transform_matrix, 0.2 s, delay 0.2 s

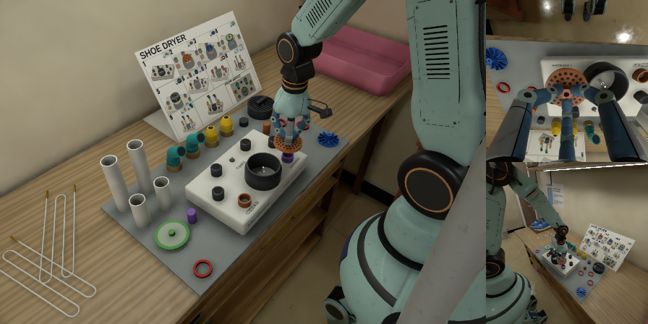R 346 -98 158, -1 -1 -100, 49 87 -1, 13, tips 0 -15 146, 12 8 146, -12 7 146. Base. Camera 2 531 756, 44 -56 -70, -78 -62 1
matrix: -0.872 0.489 -0.006 0.346 0.489 0.872 -0.009 -0.098 0.001 -0.011 -1.000 0.158; gripper: 0.013; thumb: 0.000 -0.015 0.146; index: 0.012 0.008 0.146; middle: -0.012 0.007 0.146
base: 0.000 0.000 0.000

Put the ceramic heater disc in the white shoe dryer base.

matrix: -0.872 0.489 -0.007 0.360 0.489 0.872 0.001 -0.019 0.006 -0.002 -1.000 0.158; gripper: 0.000; thumb: 0.000 -0.002 0.140; index: -0.002 -0.002 0.137; middle: 0.002 -0.002 0.137
